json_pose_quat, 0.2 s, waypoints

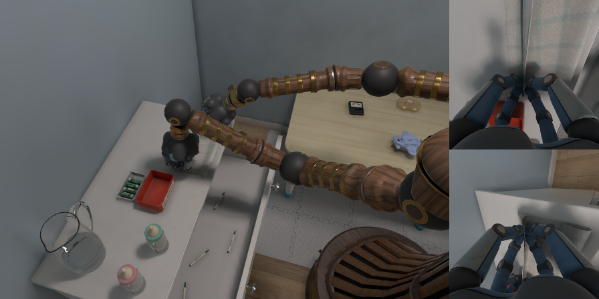R 828 436 220, 46 47 -75, -88 11 -47, 8, tips 0 -13 179, 13 1 179, 1 14 180, -11 0 180. L 681 590 216, 6 6 -100, 1 -100 -6, 4, tips 0 12 177, 11 -1 177, 2 -12 178, -9 1 177. Camera -5 758 1209, 54 -27 -80, -48 -88 -2
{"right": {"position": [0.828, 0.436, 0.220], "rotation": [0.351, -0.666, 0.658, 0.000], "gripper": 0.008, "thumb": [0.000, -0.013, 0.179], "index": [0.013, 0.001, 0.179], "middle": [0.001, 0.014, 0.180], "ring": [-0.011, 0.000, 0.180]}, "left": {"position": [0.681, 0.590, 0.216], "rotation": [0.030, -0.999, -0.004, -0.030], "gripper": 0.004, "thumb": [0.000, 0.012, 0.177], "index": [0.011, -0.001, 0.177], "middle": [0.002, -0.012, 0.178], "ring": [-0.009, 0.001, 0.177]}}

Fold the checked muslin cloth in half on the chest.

{"right": {"position": [0.828, 0.436, 0.222], "rotation": [0.350, -0.666, 0.658, 0.000], "gripper": 0.026, "thumb": [0.000, -0.028, 0.180], "index": [0.028, 0.000, 0.180], "middle": [0.000, 0.028, 0.180], "ring": [-0.027, 0.000, 0.181]}, "left": {"position": [0.681, 0.590, 0.218], "rotation": [0.029, -0.999, -0.004, -0.030], "gripper": 0.000, "thumb": [0.000, 0.022, 0.177], "index": [0.017, 0.000, 0.175], "middle": [0.000, -0.017, 0.175], "ring": [-0.016, 0.000, 0.175]}}
